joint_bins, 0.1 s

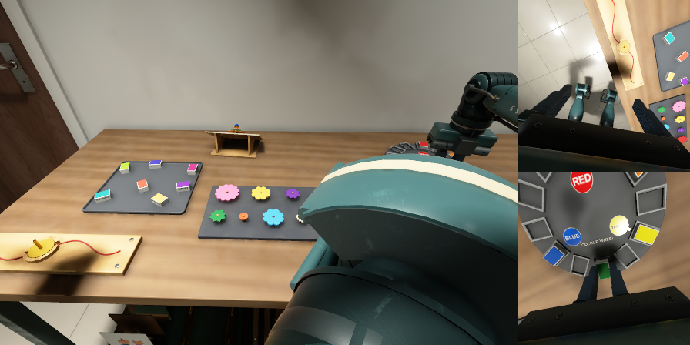R joints 89 135 -87 77 -89 93 15, -12 -723 38, 1 1 -100, -95 -30 -1, 21. L joints 122 10 -98 73 -59 97 -117, 462 4 225, 0 0 -100, 0 -100 0, 110. Torso joints 251. Base. Head -54 37. Camera 81 -70 393, 47 -65 -60, -81 -59 0

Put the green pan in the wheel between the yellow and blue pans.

129 128 127 128 128 127 128 41 128 128 128 128 128 128 128 255 128 128 128 128 128 128
